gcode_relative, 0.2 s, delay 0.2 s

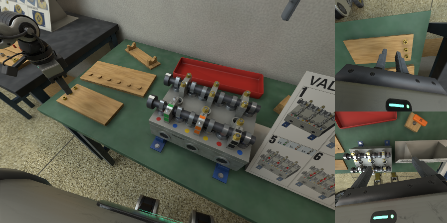R 468 -178 359, 0 0 -100, 0 -100 0, 110. L 395 465 89, 0 0 -100, 51 86 0, 25. Base. Head 14 53. Camera 111 18 471, 58 15 -80, 25 -97 0

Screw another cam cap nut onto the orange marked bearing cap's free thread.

T2 G91 G1 X1.3 Y11.2 Z-4.2 A0.4 B-0.3 C4.0 S24.5
